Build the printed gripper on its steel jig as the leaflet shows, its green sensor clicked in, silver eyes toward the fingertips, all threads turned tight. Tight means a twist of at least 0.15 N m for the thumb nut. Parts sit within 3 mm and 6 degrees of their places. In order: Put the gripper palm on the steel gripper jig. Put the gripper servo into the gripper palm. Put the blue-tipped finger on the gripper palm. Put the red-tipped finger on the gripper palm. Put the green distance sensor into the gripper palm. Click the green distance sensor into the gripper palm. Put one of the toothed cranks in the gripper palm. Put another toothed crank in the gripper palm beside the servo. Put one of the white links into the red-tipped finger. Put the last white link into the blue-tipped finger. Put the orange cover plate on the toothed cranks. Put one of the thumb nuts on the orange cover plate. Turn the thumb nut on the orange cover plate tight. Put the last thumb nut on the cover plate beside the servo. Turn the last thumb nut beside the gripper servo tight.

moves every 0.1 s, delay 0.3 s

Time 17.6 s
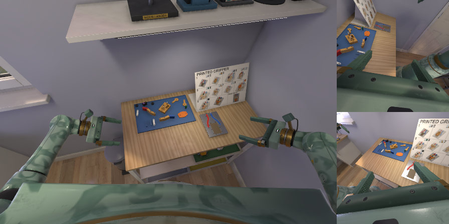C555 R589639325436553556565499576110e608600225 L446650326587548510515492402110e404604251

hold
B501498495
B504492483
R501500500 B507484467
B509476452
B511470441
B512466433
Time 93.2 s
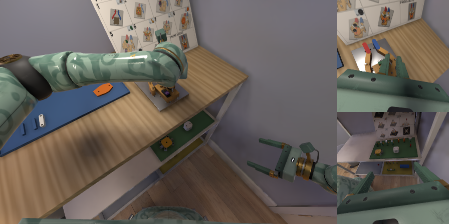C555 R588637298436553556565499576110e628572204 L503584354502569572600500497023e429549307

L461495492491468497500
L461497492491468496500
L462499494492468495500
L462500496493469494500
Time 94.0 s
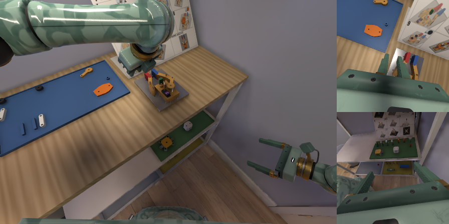C555 R588637298436553556565499576110e628572204 L472579347461585535567500574023e424528307

L465504507498471492500
L466505509499471492500
L466505510500471491500
L467506512501471491500
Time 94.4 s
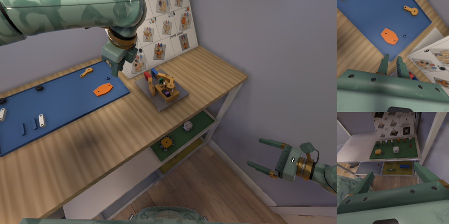C555 R588637298436553556565499576110e628572204 L457580348461592511528501596023e416524304

L467507514501471492500
L468507516502472492500
L468508517504472492500
L469509518505472493500
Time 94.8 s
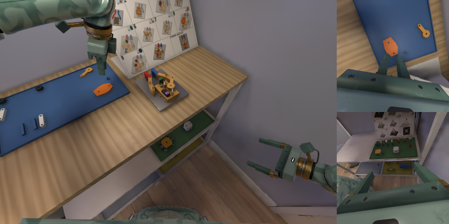C555 R588637298436553556565499576110e628572204 L443582353472596495485500599023e409526301

L469510520505472494500
L470511521506473494500
L472513520506474495500
L474514519506476496500
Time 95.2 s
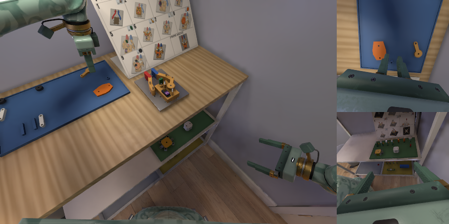C555 R588637298436553556565499576110e628572204 L429586360487599490446501584023e405529300

L479514516506480497500
L484514513505485498500
L489513508503491499500
L495511505502495500500
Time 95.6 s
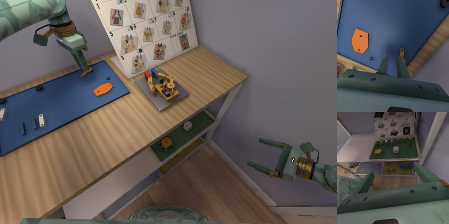C555 R588637298436553556565499576110e628572204 L417591369498600494418501557023e406534301

L498507502
hold
L500499499501500500500
hold
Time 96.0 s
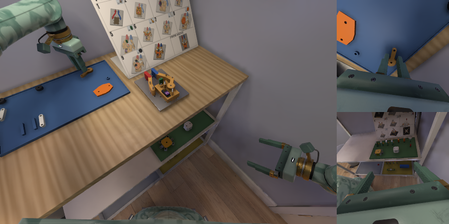C555 R588637298436553556565499576110e628572204 L412597373501600499410501543023e407537301

hold
L500505500
L500510500500501500500
L500511500
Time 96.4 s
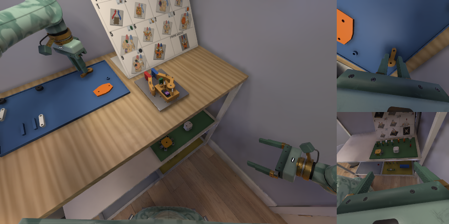C555 R588637298436553556565499576110e628572204 L412598373501600500409501543023e406538301

L500509499
hold
L500501500500500500477
hold
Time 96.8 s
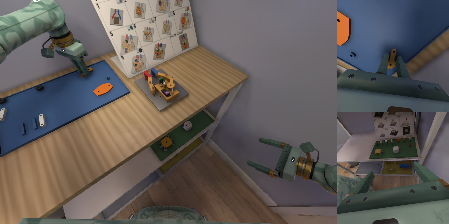C555 R588637298436553556565499576110e628572204 L412602373501600500410501543023e407540301

hold
hold
L501498499
L503492497500501500500
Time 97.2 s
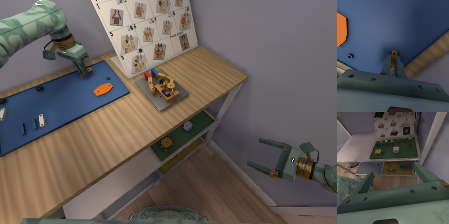C555 R588637298436553556565499576110e628572204 L412602373501600500410501543012e407540301

L507485495500503500500
L516481490500506500500
L526481485500509500500
L536481480499513500500
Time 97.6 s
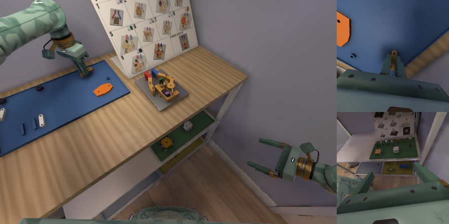C555 R588637298436553556565499576110e628572204 L413600372500600500410500544012e406539301

L543482476499516499500
L547483475499518499500e496487497
L547486474499518500500
L548487475499518500500
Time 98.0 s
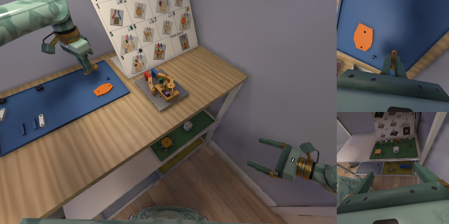C555 R588637298436553556565499576110e628572204 L425593366500600500418500558012e401535298

L548489476499519499500
L549490477499520499500
L549491479500521500500
L548491482500522500500
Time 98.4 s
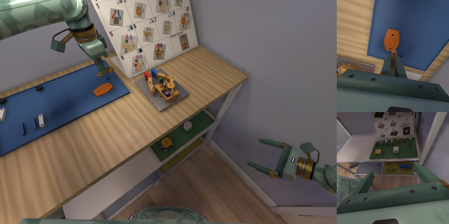C555 R588637298436553556565499576110e628572204 L447586354500600500439500579012e401529298

L548493483499523499500
L547495485499524499500
L546497488500524500500
L543500491500523500500
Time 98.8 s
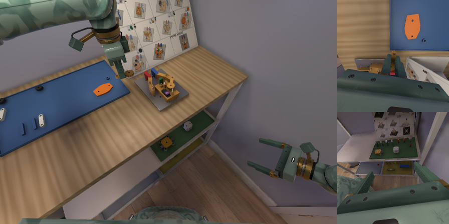C555 R588637298436553556565499576110e628572204 L465583347500600500463500593012e407528301

L540504493500522500500
L532508495500519499500
L524511497501514499500
L515512498501508499500
